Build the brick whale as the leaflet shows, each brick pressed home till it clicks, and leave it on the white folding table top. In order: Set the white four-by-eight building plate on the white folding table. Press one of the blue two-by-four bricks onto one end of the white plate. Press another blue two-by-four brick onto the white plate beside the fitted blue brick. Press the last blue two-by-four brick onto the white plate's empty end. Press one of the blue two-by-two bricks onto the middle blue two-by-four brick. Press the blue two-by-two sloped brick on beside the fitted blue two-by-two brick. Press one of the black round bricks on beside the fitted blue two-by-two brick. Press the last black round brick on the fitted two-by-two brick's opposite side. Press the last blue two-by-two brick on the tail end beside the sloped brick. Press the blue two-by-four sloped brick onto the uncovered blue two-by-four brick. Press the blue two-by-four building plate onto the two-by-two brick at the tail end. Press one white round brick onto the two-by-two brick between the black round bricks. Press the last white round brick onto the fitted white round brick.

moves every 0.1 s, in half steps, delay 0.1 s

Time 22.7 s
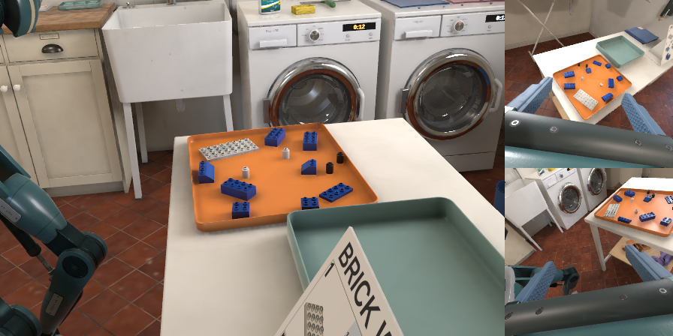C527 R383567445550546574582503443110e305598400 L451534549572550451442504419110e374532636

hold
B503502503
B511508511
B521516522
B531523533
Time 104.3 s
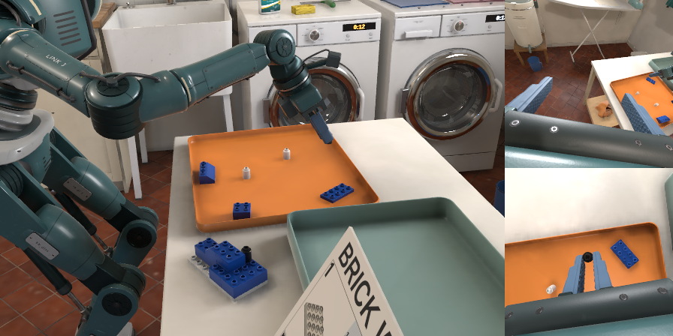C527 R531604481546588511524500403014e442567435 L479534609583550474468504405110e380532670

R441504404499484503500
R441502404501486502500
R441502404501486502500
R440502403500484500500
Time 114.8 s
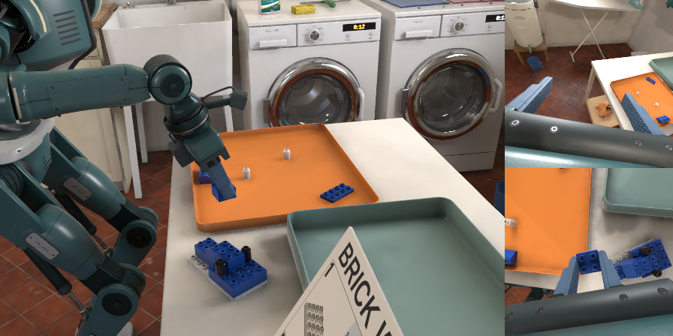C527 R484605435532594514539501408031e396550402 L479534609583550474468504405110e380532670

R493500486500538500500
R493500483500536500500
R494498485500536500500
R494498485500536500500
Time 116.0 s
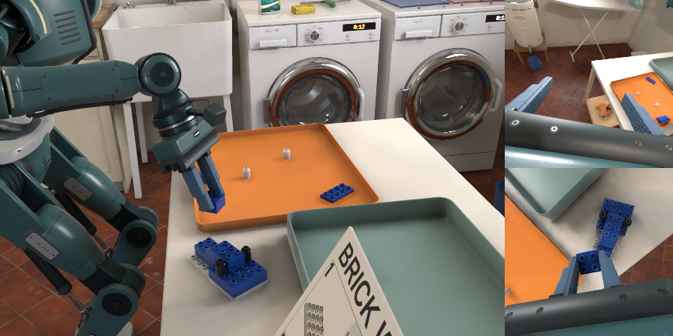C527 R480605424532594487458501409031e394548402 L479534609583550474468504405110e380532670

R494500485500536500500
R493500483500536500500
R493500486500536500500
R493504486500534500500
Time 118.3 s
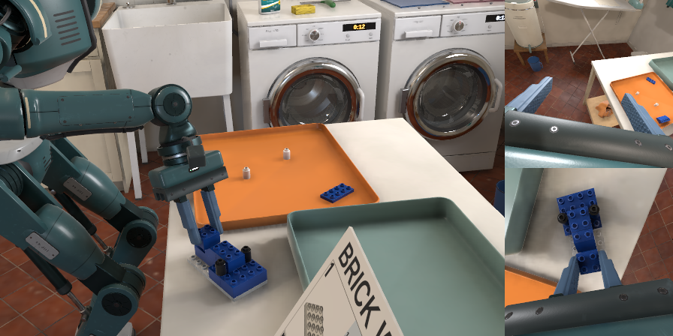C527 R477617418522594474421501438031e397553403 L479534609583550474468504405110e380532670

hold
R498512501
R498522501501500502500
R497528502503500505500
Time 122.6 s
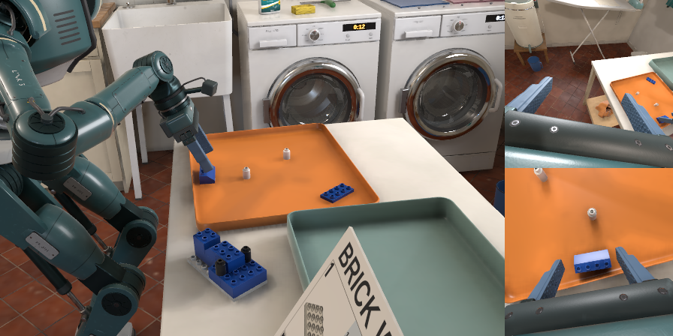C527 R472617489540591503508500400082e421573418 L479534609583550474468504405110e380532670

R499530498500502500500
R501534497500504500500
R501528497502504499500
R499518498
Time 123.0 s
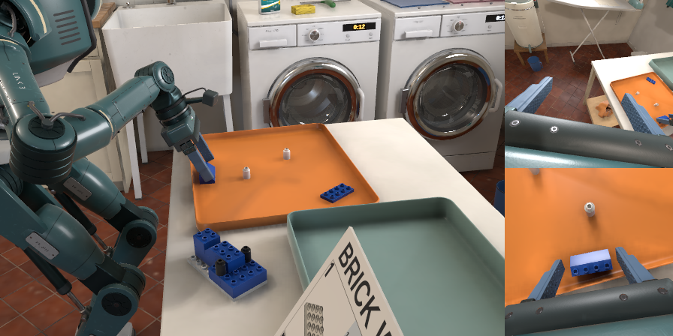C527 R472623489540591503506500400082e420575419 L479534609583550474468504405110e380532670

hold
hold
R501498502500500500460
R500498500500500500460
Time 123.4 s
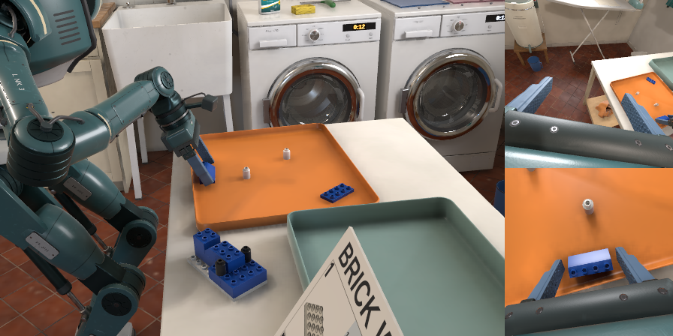C527 R471625489541591503505500400081e419576418 L479534609583550474468504405110e380532670

R500500500500500500460
R500500500500500500460
R500500500500500500490
R500500500500500500490
R500500500500500500490
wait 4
R500468500
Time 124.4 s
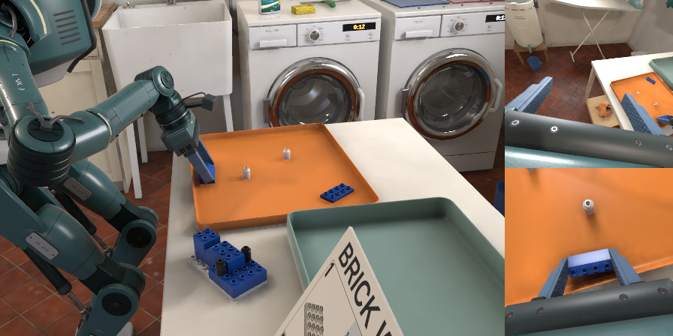C527 R471624489541591503505500400063e419576419 L479534609583550474468504405110e380532670

R502434496500502500500
R505416479500506500500
R509420457500512500500
R517444425501522502500
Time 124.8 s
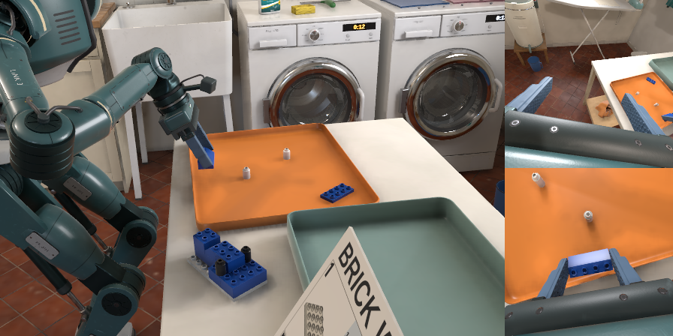C527 R472613487541591502504500400063e420572417 L479534609583550474468504405110e380532670

R522474402501530502500
R526492390500534500500
R525498388498534501500
R524500386498534501500
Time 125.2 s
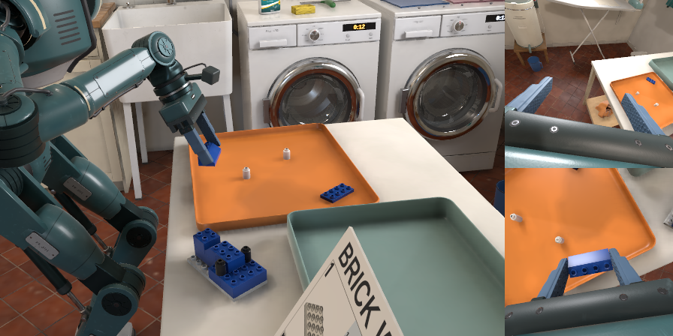C527 R476605468540591494484501401063e412563410 L479534609583550474468504405110e380532670

R525500388500534500500
R525500388500534500500
R525500388500534500500
R525500388500534500500
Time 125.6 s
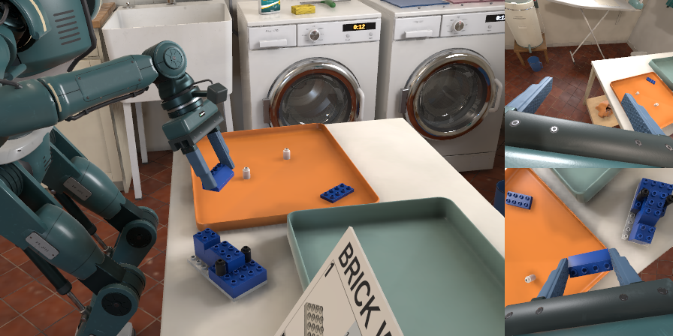C527 R482605444537592484459501409063e404557405 L479534609583550474468504405110e380532670

R525498388500534500500
R523500389500534500500
R524500391499532498500e502492499
R524502394499532498500
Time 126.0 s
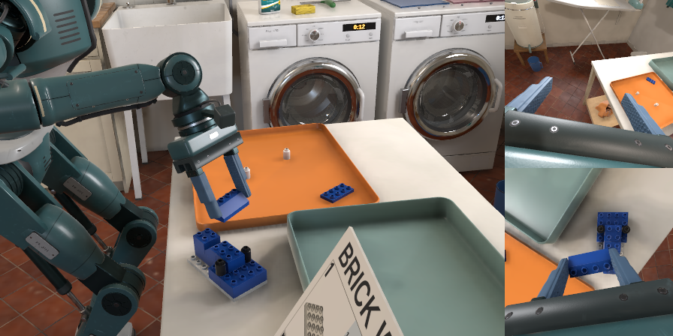C527 R488605419531592476437501422063e401554404 L479534609583550474468504405110e380532670

R521506400500530500500
R513526435500520500500
R508538473
R503530493497502499500
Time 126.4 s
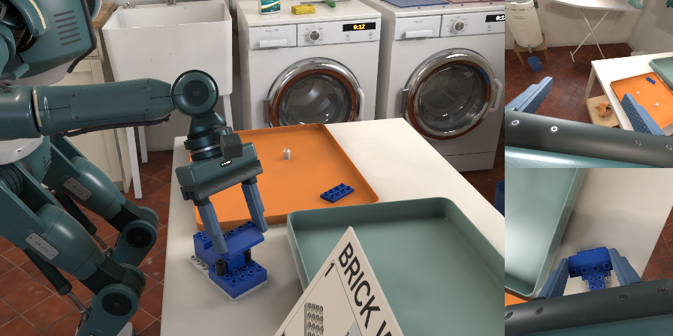C527 R492607399526592471422502437063e404555405 L479534609583550474468504405110e380532670

R501512502
hold
hold
hold
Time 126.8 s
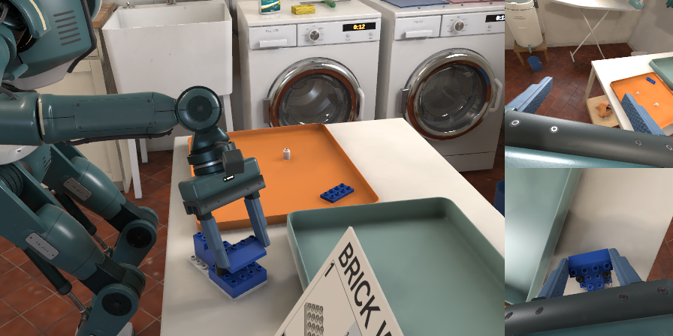C527 R492611398526592470422501438063e404556405 L479534609583550474468504405110e380532670

R501510502
R499520503
R499522503
R498520504
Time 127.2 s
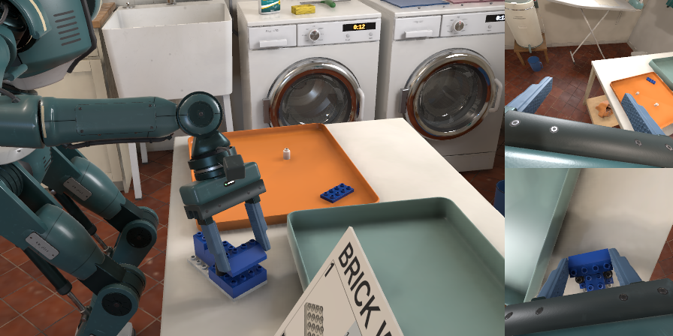C527 R492614399526592470422501438063e404557405 L479534609583550474468504405110e380532670

R498516501
R500510500
R500508500
R500508500
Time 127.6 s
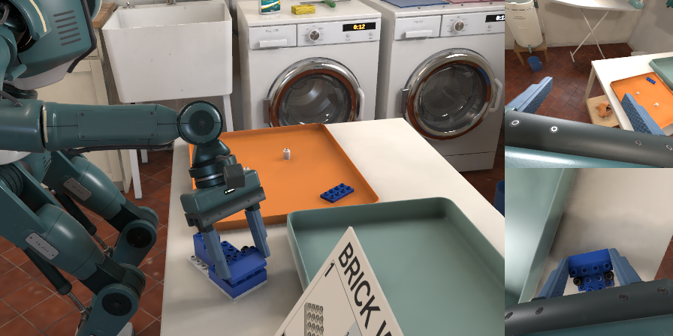C527 R492617399526592470422501438063e404558405 L479534609583550474468504405110e380532670

hold
R500502500
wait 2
R498500501
R498498501
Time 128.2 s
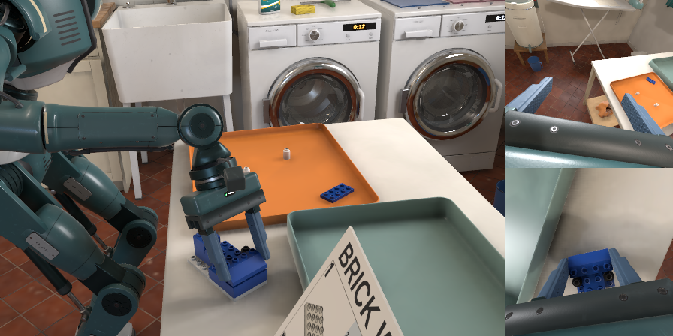C527 R492618399526592470422501438063e405558405 L479534609583550474468504405110e380532670

hold
R499498498
hold
R500502500
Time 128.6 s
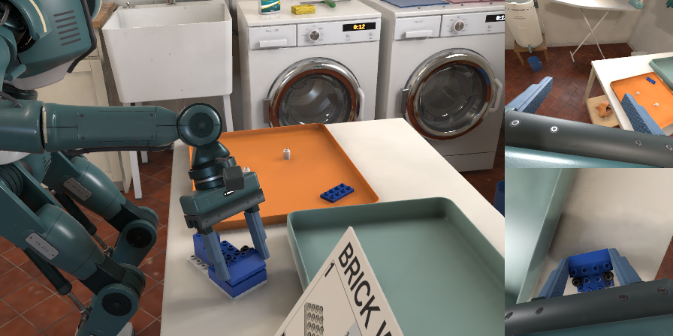C527 R492618399526592470422501438063e404558405 L479534609583550474468504405110e380532670

R500504500
R500508500
R498518501501500502500
R498530501502500503500
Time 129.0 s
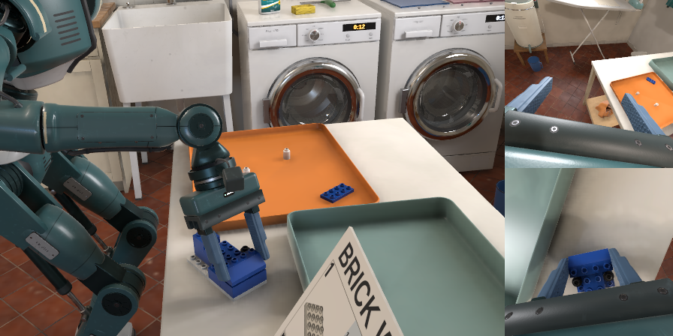C527 R492618399526592470422501438063e404558405 L479534609583550474468504405110e380532670

R497542502503500505500
R495548503
R495546503
R495542503
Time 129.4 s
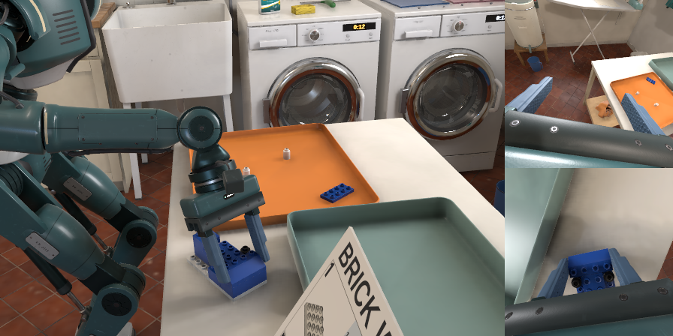C527 R492619399526591469422501438063e405559406 L478534610583549474468504405110e380532670

R497528502
R498514501502500503500
R498510501
hold
hold
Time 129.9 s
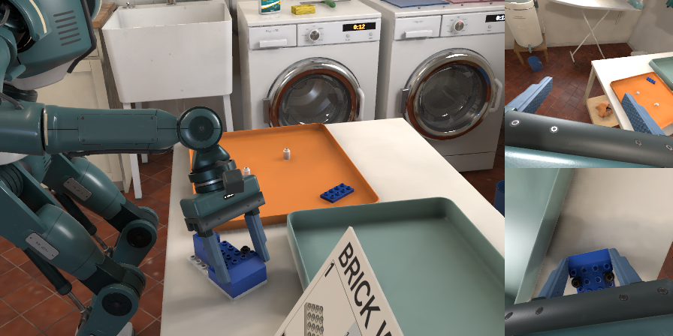C527 R492619399526592470422502438063e404558406 L479534609583550474468504405110e380532670

hold
R500504500
R500500500501500502510
hold
hold
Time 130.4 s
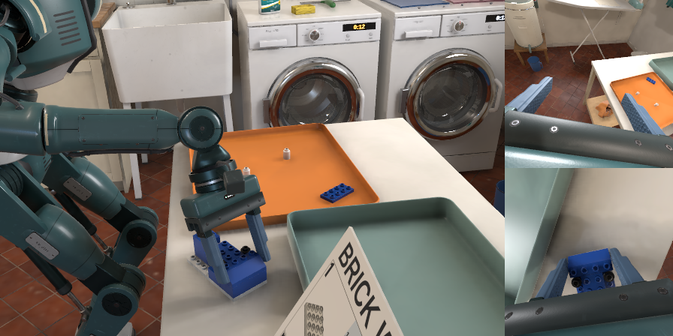C527 R492619399526592470422501438071e404558406 L479534609583550475468504405110e380532670

hold
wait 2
R501470502
R505442507
R519442528
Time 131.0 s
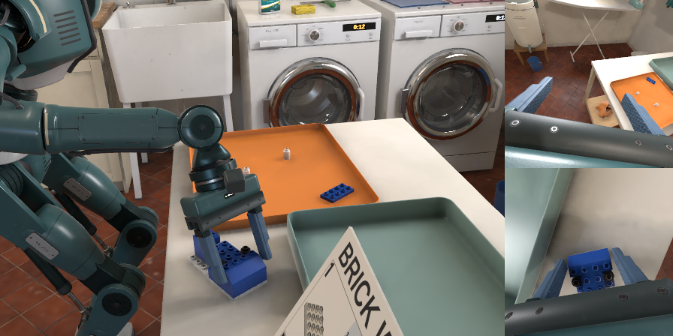C527 R492617399525592470422501438073e404558405 L479534609583550475468504405110e380532670

R539460556500498500503
R554480575
R558496581497500499500
R558506584
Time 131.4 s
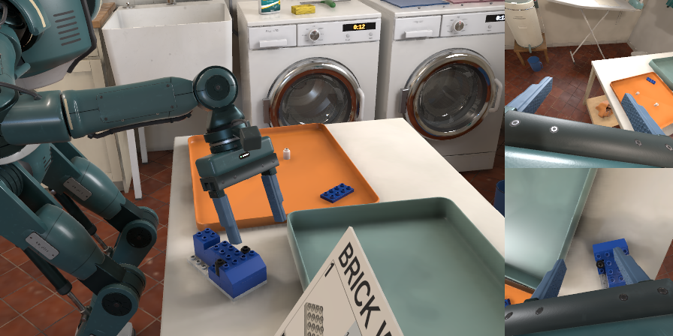C527 R499607410526592470422501437076e412560409 L479534609583550475468504405110e380531670

R558506584499498498500
R559504586499498498500
R559504586497498499500
R559504586497498499500
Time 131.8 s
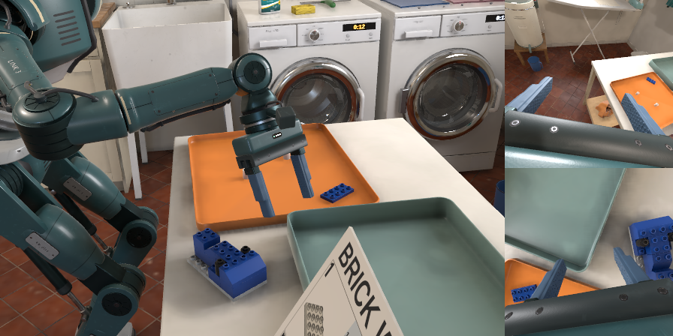C527 R512608428526592469423501437076e427566419 L479534609583550475468504405110e380531670

R558504584499498498500
R559504586499498498500
R559506586498498497500
R558510584
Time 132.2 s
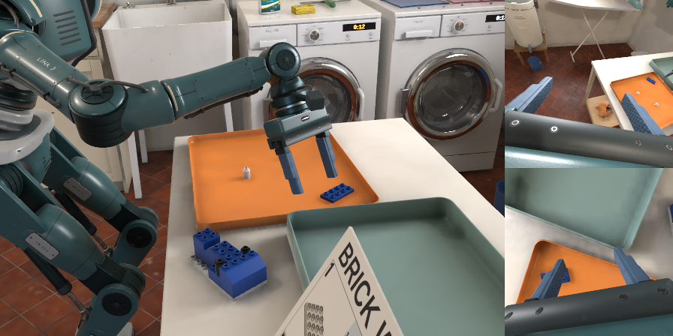C527 R525609446527591468423500436076e441567435 L479534609583550475468504405110e380531670

R552514576499498498500
R537530554
R520542530
R507532510
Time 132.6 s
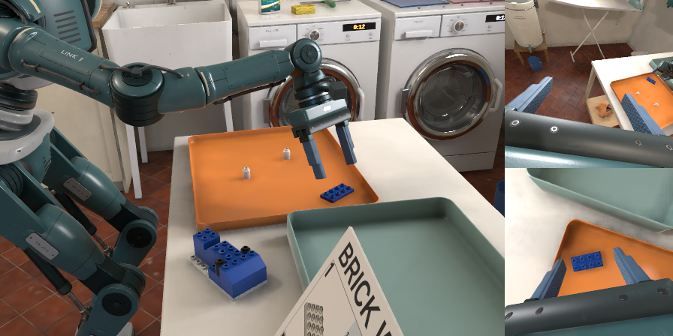C527 R535613462528591468424500435076e451567451 L479534609583550475468504405110e380531670

hold
R500502500
hold
hold
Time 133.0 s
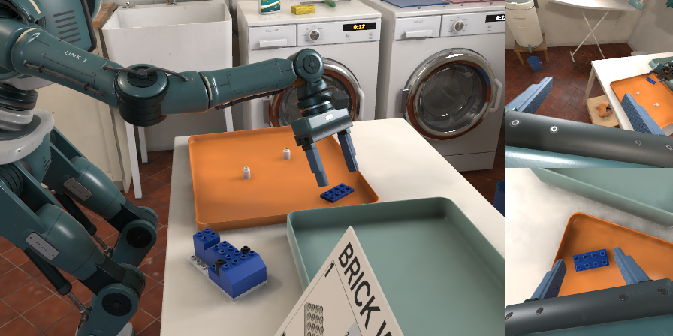C527 R536617463528590468424500435076e451568454 L479534609583550474468504405110e380532670

R501518502
R501534502498498501500
R501542502
R502534499
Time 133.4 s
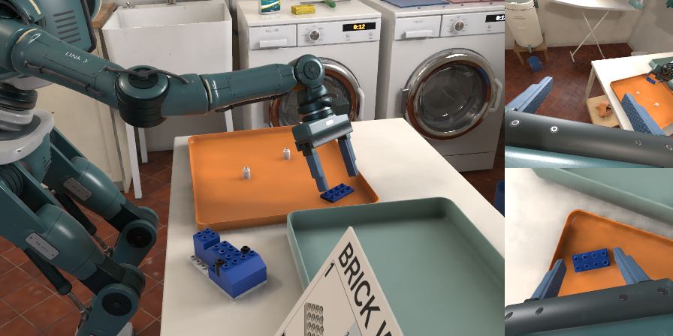C527 R536621464528590468425500434076e451569455 L479534609583550474468504405110e380532670

R499520498499500498500
R500508500
hold
R500504500501500502460
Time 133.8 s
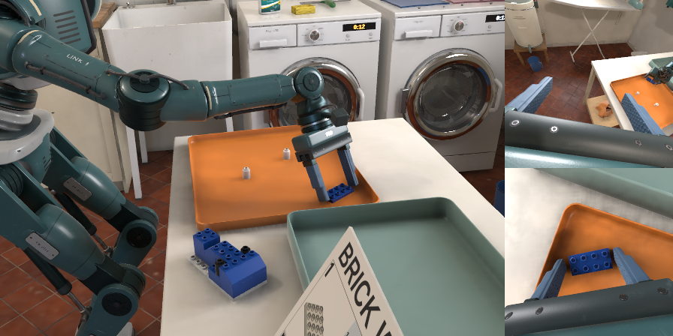C527 R537626464529590467425500434076e451571456 L479534609583550474468504405110e380532670

R500504500501500502460
R499502498498500501460
R499502498498500501460
R499502498498500501490
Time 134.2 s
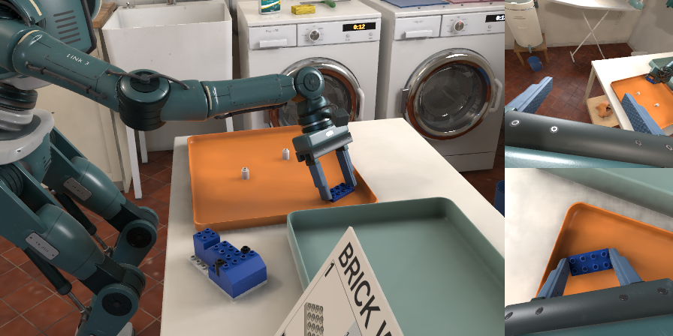C527 R537626464529590468425501434063e451571456 L479534609583550474468504405110e380532670

R499504498498500501490
R499504498498500501490
hold
R499504498501500502500
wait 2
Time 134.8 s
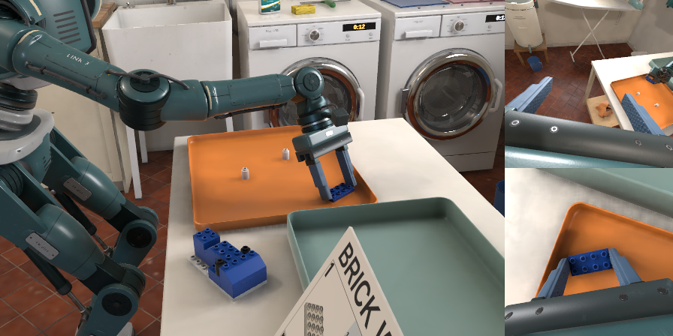C527 R537626464529590468425500434063e451571456 L479534609583550474468504405110e380532670

R499472498
R495440496
R485418489500502500500
R469420476
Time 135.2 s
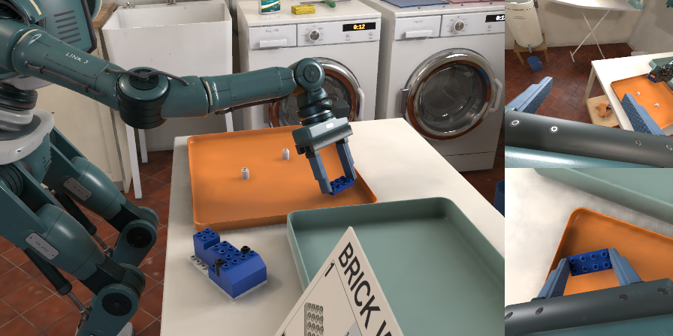C527 R536620464529590468425500434063e451569454 L479534609583550474468504405110e380532670

R446442457
R427470443500502500500
R417490436
R413496434501502502500
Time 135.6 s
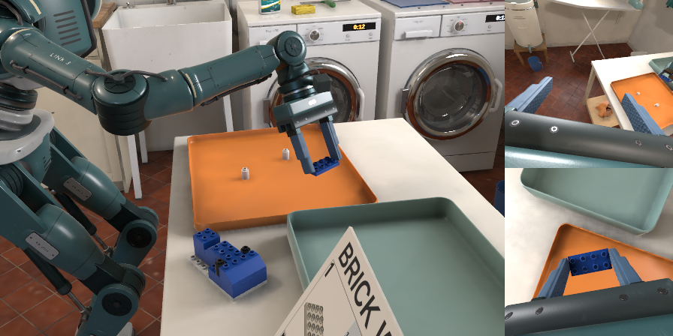C527 R526607455529590467424500435063e444567438 L479534609583550474468504405110e380532670

R413500434501504502500
R412502432
R413502434
R412500432503502501500
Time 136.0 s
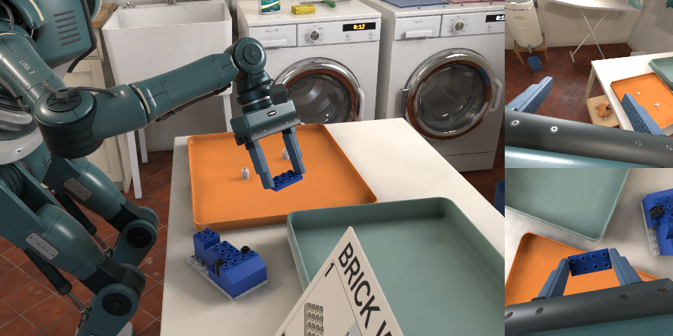C527 R507606441528590467423500436063e428567421 L479534609583550474468504405110e380532670

R413500434
R413500434500502500500
R417504436500502500500
R423508441
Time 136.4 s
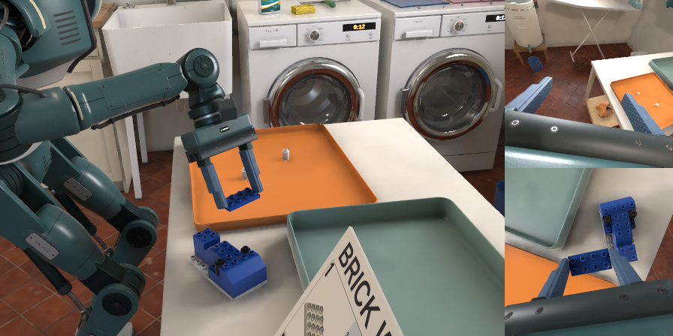C527 R488606427528590467423501437063e408559407 L479534609583550474468504405110e380532670

R450524462501502502500
R480538485
R497530495
R499512498
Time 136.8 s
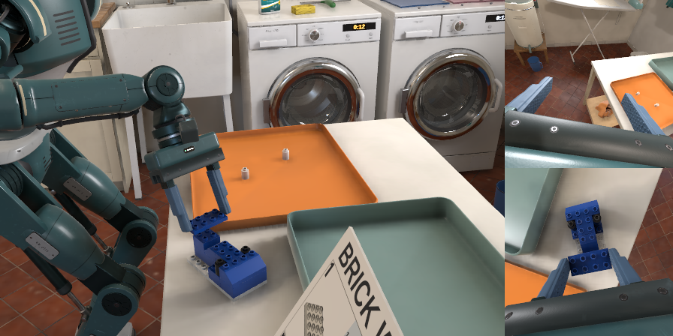C527 R477611419528590467422501438063e396552402 L479534609583550474468504405110e380532670

R500502500
hold
hold
R500502500
R499502498
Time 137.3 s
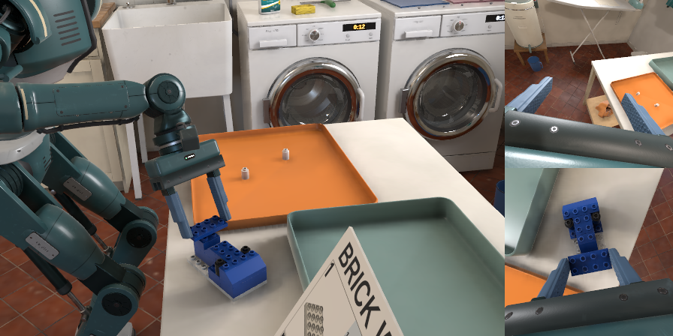C527 R477612418527590467422501438063e396552402 L479534609583550474468504405110e380532670

R499506498
R499508498
R500508500
R500508500
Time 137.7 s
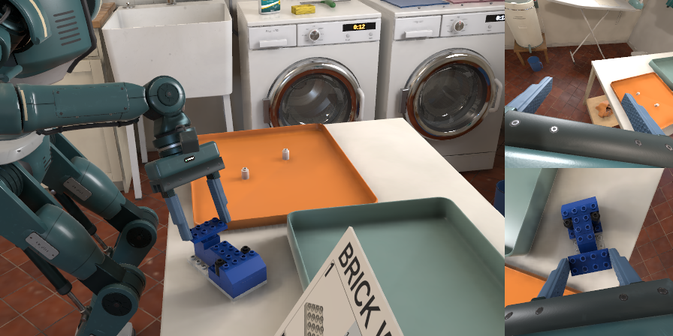C527 R477614418528590467422501438063e396552402 L479534609583550474468504405110e380532670

hold
hold
R498514501
R497524502501500502500
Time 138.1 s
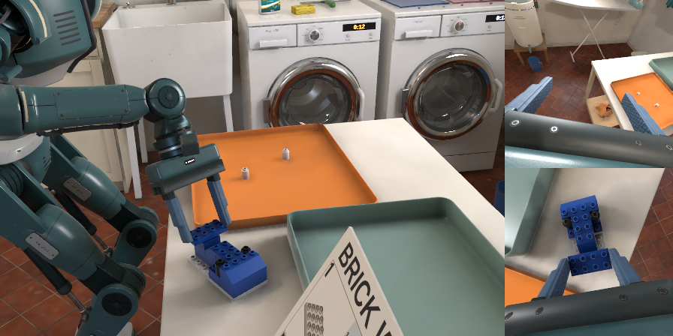C527 R477614418528590467422501438063e396552402 L479534609583550474468504405110e380532670

R495530503503498505500
R495532503
R495534503
R495530503
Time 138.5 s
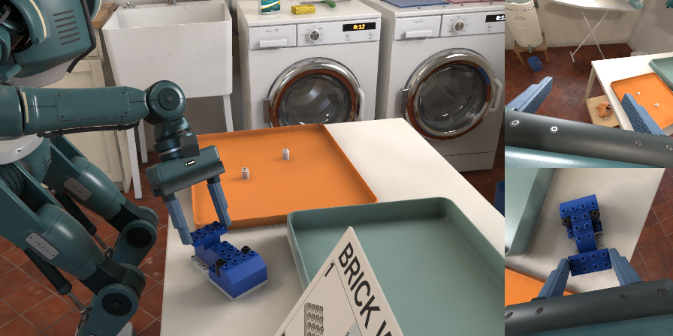C527 R477615418528590466422501438063e396553403 L478534609583549474468504405110e380532670

R497518502504500502500
R498506501503500501500
R498502501
hold
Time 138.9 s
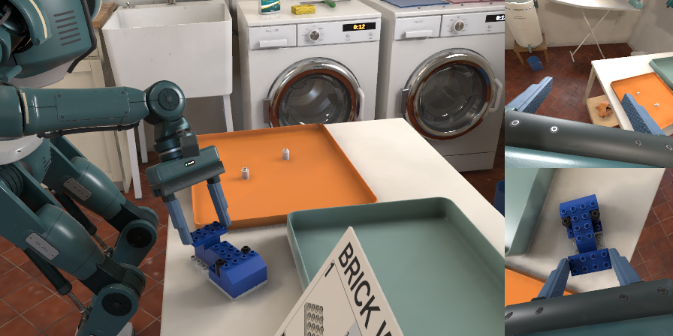C527 R477615418528590466422501438063e396553403 L479534609583550474468504405110e380532670

hold
hold
R500502500501500502510
hold
hold
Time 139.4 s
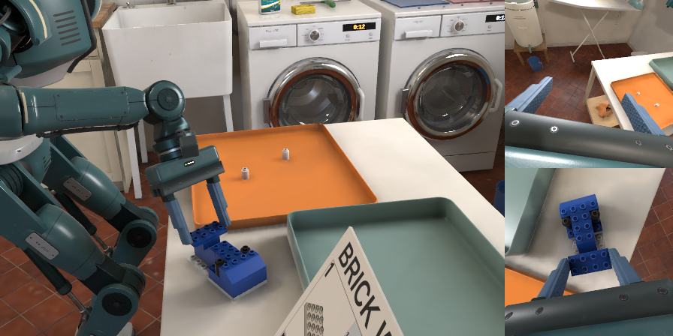C527 R477615418528590467422501438066e396552403 L479534609583550475468504405110e380531670

hold
hold
hold
R501470502
R503442508500498500500
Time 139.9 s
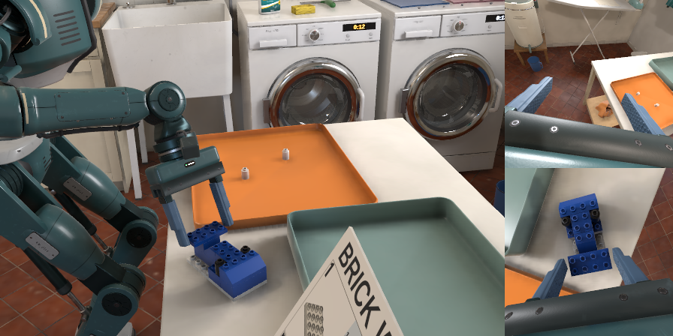C527 R477615418527590467422501438073e396552403 L479534609583550474468504405110e380532670

R509444538500492500500
R515464572500484500461
R520486593500480500500e550528516
R523502601500478500500e560536524
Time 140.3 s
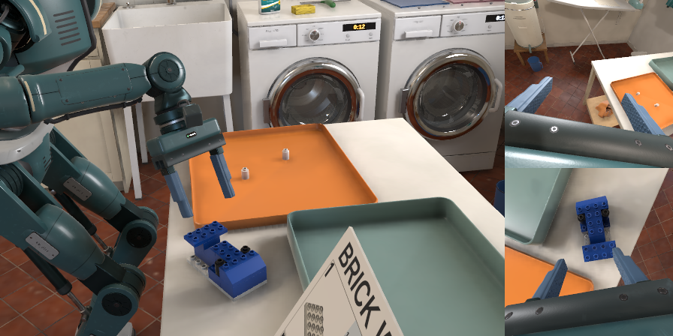C527 R479605426530590469426501433071e399553403 L479534609583550475468504405110e380532670

R524508602500476500500
R522510606501476502500
R522508606499476503500
R524508605498476501500
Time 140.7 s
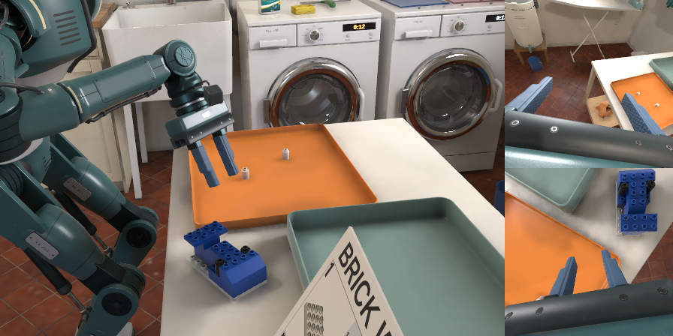C527 R483606448534591475439501421035e412562409 L479534609583550475468504405110e380531670

R524510605500476500500
R524510602500478500500
R523516601500478500500
R519526591500480500500
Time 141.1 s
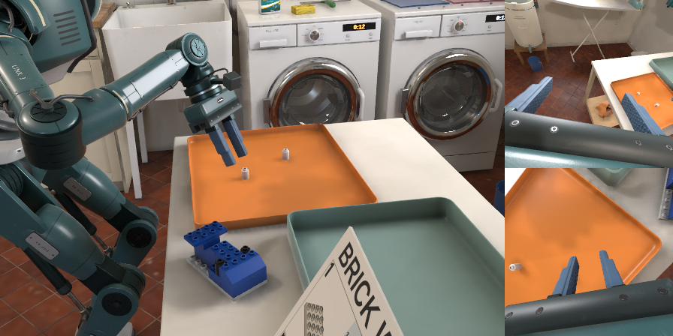C527 R488608471537591480453500412034e426570421 L479534609583550475468504405110e380531670

R513540561500486500500
R508550533500492500500
R504536512
hold
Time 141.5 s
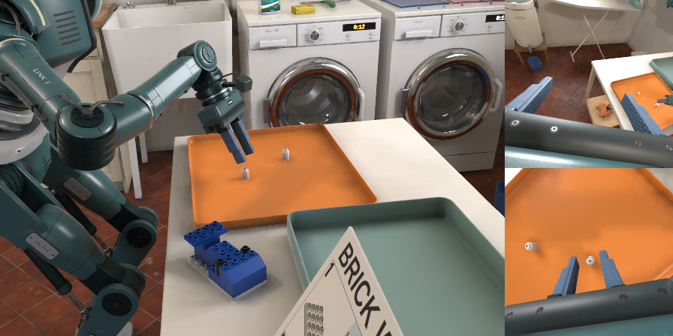C527 R492616485539591484463499407034e433576430 L479534609583550475468504405110e380531670

hold
hold
hold
R499514498
R498526497503498501500
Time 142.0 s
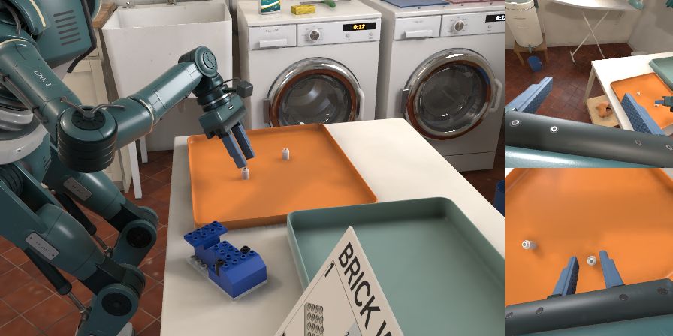C527 R492617485539591484463500407034e433577430 L479534609583550474468504405110e380532670

R498530497
R499526498
R497516499
hold
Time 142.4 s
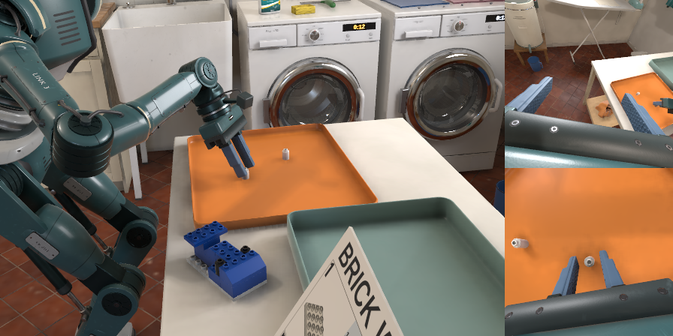C527 R491623485539591486464501407034e431579429 L479534609583550474468504405110e380532670

hold
R500500500500500500466
hold
hold
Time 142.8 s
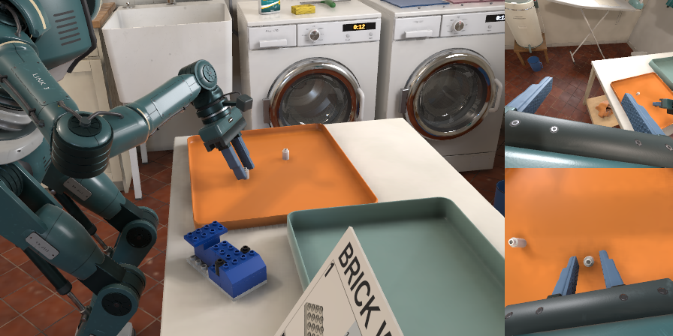C527 R491624485539591486464501407030e431579429 L479534609583550474468504405110e380532670

hold
hold
hold
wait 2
R500470500
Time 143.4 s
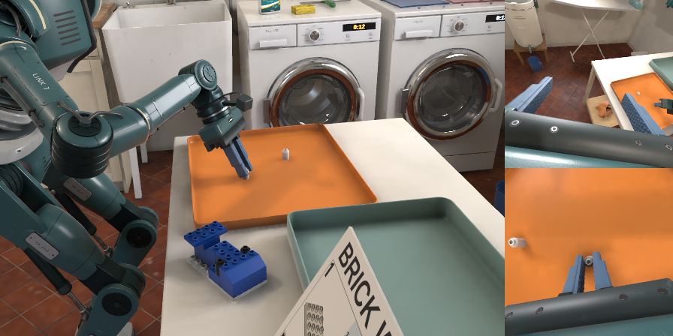C527 R491624485539591486464501407014e431579429 L479534609583550474468504405110e380532670

R501440497
R501420487500502500500e512464489
R500418471500506500500
R496436442500512500500
